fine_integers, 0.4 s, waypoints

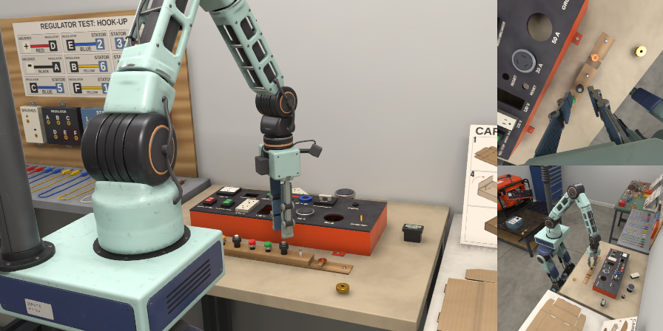R 443 -62 90, 0 0 -100, -71 -71 0, 38. Base. Camera -578 -494 560, 86 43 -28, 43 -90 -6
44329,-6231,8976,29003,-12024,22,3831,0,0,0

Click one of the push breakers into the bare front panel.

44447,-6282,5523,28995,-12030,9,3833,-1,-1,0
